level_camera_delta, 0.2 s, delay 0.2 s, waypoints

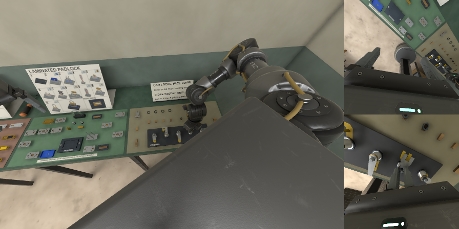R 114 691 328, 0 100 0, 72 0 70, 12. L -477 339 203, 0 100 0, 81 0 58, 110. Head -36 58. Camera 745, 0 85 53, 100 0 0

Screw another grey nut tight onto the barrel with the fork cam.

R500501500501611500488 L500500501 E500500
